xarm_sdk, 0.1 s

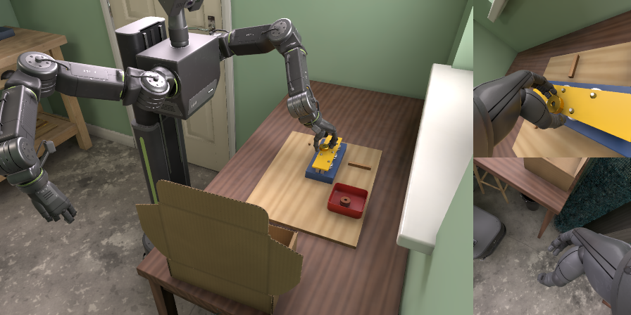R 72 -621 148, -48 23 -85, 86 -7 -50, 43, tips 13 11 104, 20 67 105, 5 67 105, -8 34 56, -18 33 50. L 579 10 80, 0 0 -100, -64 -77 0, 39, tips 13 -13 104, 20 -65 105, 5 -65 106, -8 -34 55, -18 -33 50. Base. Camera 771 -989 770, -37 71 -60, 90 44 -3
right.set_servo_cartesian([72.2, -620.7, 147.7, -149.3, -9.4, 79.6])
right.set_gripper_position(457)
right.move_thumb(12.7, 11.3, 104.4)
right.move_index(19.7, 67.3, 105.3)
right.move_middle(5.3, 67.2, 104.8)
right.move_ring(-8.0, 33.7, 55.5)
right.move_little(-18.1, 32.7, 50.4)
left.set_servo_cartesian([579.4, 10.4, 80.1, 180.0, 0.3, -40.0])
left.set_gripper_position(415)
left.move_thumb(12.6, -13.2, 104.2)
left.move_index(19.9, -65.5, 105.3)
left.move_middle(5.3, -64.9, 105.6)
left.move_ring(-8.0, -33.8, 55.3)
left.move_little(-18.2, -33.0, 49.6)
base.move(0.0, 0.0, 0.0)

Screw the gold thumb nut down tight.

right.set_servo_cartesian([72.1, -620.2, 148.1, -149.3, -9.4, 79.6])
right.set_gripper_position(460)
right.move_thumb(12.8, 11.0, 104.4)
right.move_index(19.7, 68.4, 105.3)
right.move_middle(5.3, 67.4, 104.8)
right.move_ring(-8.0, 33.7, 55.6)
right.move_little(-18.0, 32.7, 50.5)
left.set_servo_cartesian([579.3, 11.6, 80.4, 179.9, 0.3, -40.1])
left.set_gripper_position(305)
left.move_thumb(12.7, -18.1, 104.2)
left.move_index(20.0, -60.6, 105.3)
left.move_middle(5.3, -59.1, 105.6)
left.move_ring(-8.5, -33.8, 55.4)
left.move_little(-18.1, -33.1, 50.1)
